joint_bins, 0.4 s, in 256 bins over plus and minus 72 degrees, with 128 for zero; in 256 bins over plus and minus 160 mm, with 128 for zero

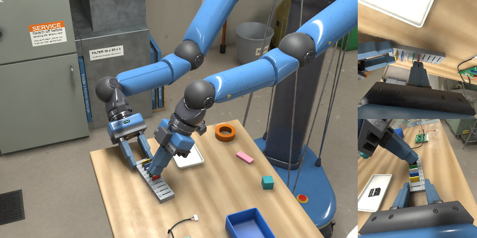R joints 21 35 65 57 -84 105, 710 -254 870, 48 71 -51, 83 -56 0, 39. L joints -31 63 30 2 -59 -4, 751 -187 901, 47 -31 -83, 56 83 0, 1. Torso joints 578. Camera 1456 204 1707, -71 -33 -62, -43 90 1

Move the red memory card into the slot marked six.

128 128 128 128 128 128 71 128 131 118 128 135 128 1 128
